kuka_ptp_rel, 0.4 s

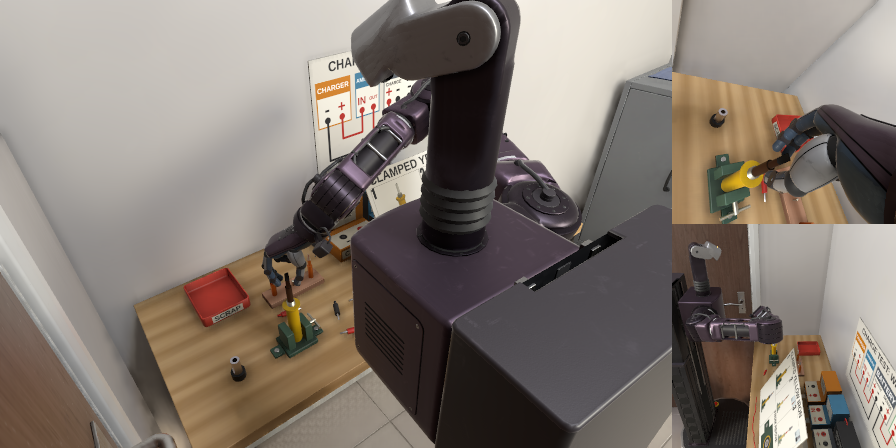R joints 103 24 -107 134 53 -60 77, 364 62 171, 0 0 -100, 68 73 0, 21, tips 13 22 105, 20 56 105, 5 56 105, -8 34 56, -18 33 50. Torso joints 654. Base. Camera -189 265 697, 71 -40 -58, -52 -85 -6

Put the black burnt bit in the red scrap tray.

PTP_REL {A1 -2.26, A2 -0.38, A3 -1.02, A4 -0.44, A5 -2.97, A6 -0.28, A7 0.57}
GRIP(5.8)
SET_thumb({thumb_x 0.1, thumb_y 5.4, thumb_z 0.0})
SET_index({index_x 0.0, index_y -5.7, index_z 0.1})
SET_middle({middle_x 0.0, middle_y -5.8, middle_z 0.0})
